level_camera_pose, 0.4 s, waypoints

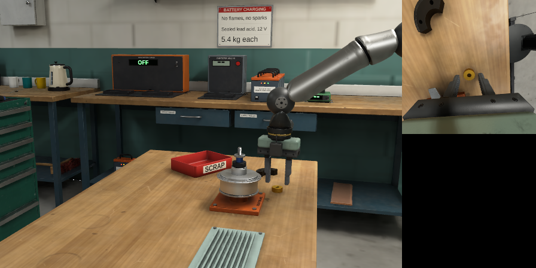R 218 370 1141, 0 100 0, 92 0 -39, 44. Camera 406, 0 21 98, 100 0 0
R555593535500600500592500461044

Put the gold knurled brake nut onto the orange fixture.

R554598535
